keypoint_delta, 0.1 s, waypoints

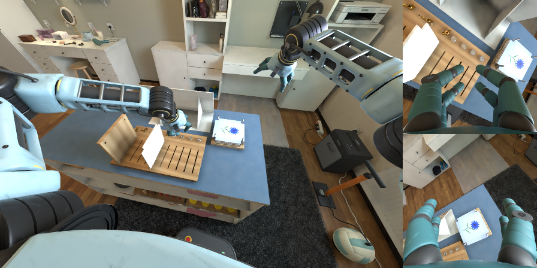R 292 274 542, 14 79 60, 76 30 -58, 112, tips 19 -66 131, 19 66 131, -19 66 131, -19 -66 131. L -92 425 393, 8 91 41, 91 -23 34, 20, tips 19 18 131, 19 -18 131, -19 -18 131, -19 18 131. Base. Head 17 50. Camera 1430, 0 76 65, 100 0 0

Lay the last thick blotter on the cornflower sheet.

R501500500t500500500i500500500m500500500r500500500 L388489562483531399485513433i500500500 B500499500 E499500
